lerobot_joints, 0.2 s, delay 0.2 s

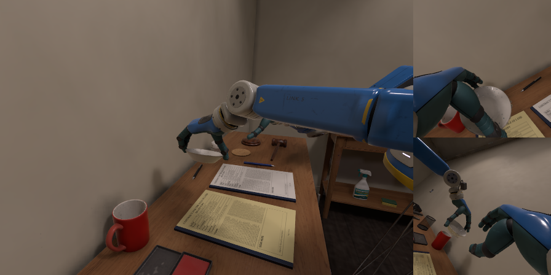R joints 49 34 -45 110 -164 27 -131, 598 111 226, 48 67 -57, 43 39 81, 45, tips 15 17 124, 21 77 125, 4 77 125. L joints 71 79 -65 95 79 -40 47, 691 271 195, 19 -33 -93, -98 -3 -20, 96, tips 18 24 117, 21 -101 125, 3 -90 125. Torso joints 573. Base. Camera 475 780 406, 35 -89 -30, -93 -36 0
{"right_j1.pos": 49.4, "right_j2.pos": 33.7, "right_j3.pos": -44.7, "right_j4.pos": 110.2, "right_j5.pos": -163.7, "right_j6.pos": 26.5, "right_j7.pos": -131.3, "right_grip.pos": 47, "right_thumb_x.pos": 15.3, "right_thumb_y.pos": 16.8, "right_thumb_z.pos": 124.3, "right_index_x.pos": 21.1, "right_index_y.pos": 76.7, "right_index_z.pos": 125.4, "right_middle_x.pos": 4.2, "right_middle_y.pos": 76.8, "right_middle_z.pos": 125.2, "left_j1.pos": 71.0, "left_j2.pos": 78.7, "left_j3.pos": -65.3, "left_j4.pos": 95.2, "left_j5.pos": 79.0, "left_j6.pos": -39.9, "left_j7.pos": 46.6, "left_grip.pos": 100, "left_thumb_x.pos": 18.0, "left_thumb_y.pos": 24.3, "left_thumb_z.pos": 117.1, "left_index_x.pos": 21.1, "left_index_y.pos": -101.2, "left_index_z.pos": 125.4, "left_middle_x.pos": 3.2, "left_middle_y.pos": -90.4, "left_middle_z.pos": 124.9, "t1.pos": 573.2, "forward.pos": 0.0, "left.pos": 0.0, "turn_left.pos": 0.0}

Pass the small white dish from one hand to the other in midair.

{"right_j1.pos": 48.4, "right_j2.pos": 27.9, "right_j3.pos": -47.6, "right_j4.pos": 95.5, "right_j5.pos": -162.7, "right_j6.pos": 1.1, "right_j7.pos": -141.3, "right_grip.pos": 47, "right_thumb_x.pos": 15.4, "right_thumb_y.pos": 16.6, "right_thumb_z.pos": 124.3, "right_index_x.pos": 21.0, "right_index_y.pos": 77.2, "right_index_z.pos": 125.4, "right_middle_x.pos": 4.2, "right_middle_y.pos": 76.8, "right_middle_z.pos": 125.1, "left_j1.pos": 67.2, "left_j2.pos": 77.1, "left_j3.pos": -60.6, "left_j4.pos": 94.9, "left_j5.pos": 98.9, "left_j6.pos": -36.7, "left_j7.pos": 30.5, "left_grip.pos": 94, "left_thumb_x.pos": 15.5, "left_thumb_y.pos": 21.0, "left_thumb_z.pos": 118.2, "left_index_x.pos": 21.1, "left_index_y.pos": -101.5, "left_index_z.pos": 125.6, "left_middle_x.pos": 3.9, "left_middle_y.pos": -73.7, "left_middle_z.pos": 122.2, "t1.pos": 572.8, "forward.pos": 0.0, "left.pos": 0.0, "turn_left.pos": 0.0}
